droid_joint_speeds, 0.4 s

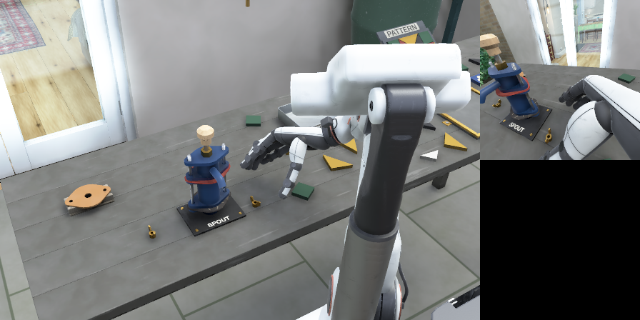R joints 38 18 114 41 80 -93, 538 -80 77, -11 68 -72, 99 17 2, 127, tips 21 -7 176, 30 141 179, 6 142 178, -18 143 173, -40 143 148. Torso joints 405. Base. Camera -330 465 944, 69 -37 -62, -48 -88 0

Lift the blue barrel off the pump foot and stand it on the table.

[-0.01, 0.14, 0.04, 0.30, 0.38, -0.06, 0.32, 0.000, 0.038, 0.001, 0.000, -0.036, 0.002, 0.000, -0.037, 0.000, 0.000, -0.036, 0.000, 0.000, -0.019, 0.007, 0.000, 0.000, 0.000, 0.000]
